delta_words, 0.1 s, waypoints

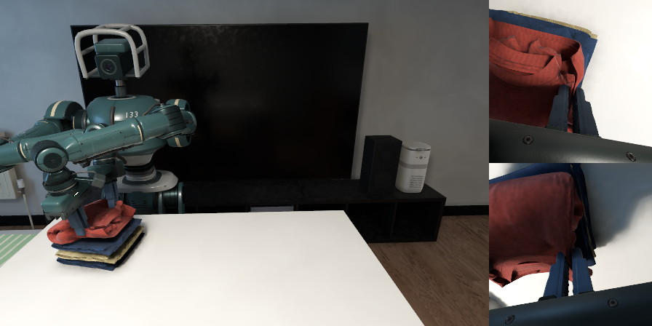R -392 405 802, 14 97 -20, 16 18 97, 7. L -415 405 663, 8 98 17, -12 17 -98, 7. Base. Camera 1373, 0 33 94, 100 1 0

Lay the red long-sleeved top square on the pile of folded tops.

R right 4 down 9 tipleft 1 close 1 L right 3 down 9 near 1 tipaway 0 open 1 B500500500
